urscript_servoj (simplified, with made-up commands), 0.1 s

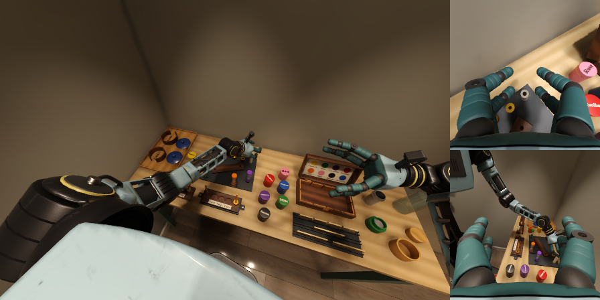R joints 33 38 -23 89 128 -89 8, 447 -113 410, -26 96 -12, 95 28 15, 112, tips 19 -66 131, 19 66 131, -19 66 131, -19 -66 131. L joints 24 17 -28 71 33 -34 80, 650 142 125, 72 -33 -61, -42 -91 0, 35, tips 19 26 131, 19 -26 131, -19 -25 131, -19 25 131. Torso joints 914. Base. Camera 122 35 748, 56 30 -78, 47 -88 0
right: servoj([0.5696, 0.6669, -0.3976, 1.5596, 2.2425, -1.5567, 0.1458])
right: rq_move(0)
right: set_thumb([0.019, -0.066, 0.131])
right: set_index([0.019, 0.066, 0.131])
right: set_middle([-0.019, 0.066, 0.131])
right: set_ring([-0.019, -0.066, 0.131])
left: servoj([0.4123, 0.2921, -0.4826, 1.2324, 0.5817, -0.5894, 1.3878])
left: rq_move(175)
left: set_thumb([0.019, 0.026, 0.131])
left: set_index([0.019, -0.026, 0.131])
left: set_middle([-0.019, -0.025, 0.131])
left: set_ring([-0.019, 0.025, 0.131])
set_torso([0.914])
set_base([0.000, 0.000, 0.0000])

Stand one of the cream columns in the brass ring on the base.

left: servoj([0.4158, 0.2858, -0.4890, 1.2007, 0.5936, -0.5645, 1.3715])
left: set_index([0.019, -0.025, 0.131])
left: set_middle([-0.019, -0.026, 0.131])
left: set_ring([-0.019, 0.024, 0.131])
